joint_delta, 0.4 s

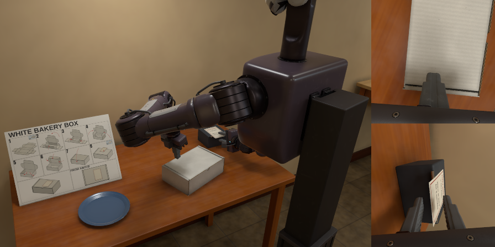R joints 41 42 -111 78 63 -41 -19, 560 -273 80, 95 -15 -26, 25 -4 97, 30. L joints 61 36 -77 92 -73 -16 58, 476 82 141, 4 -24 -97, -99 -17 0, 0. Torso joints 856. Base. Camera -447 799 876, 69 -57 -44, -63 -78 2

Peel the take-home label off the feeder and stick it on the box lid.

R508489520465452513532470 L500501500501500500501500 B500500500
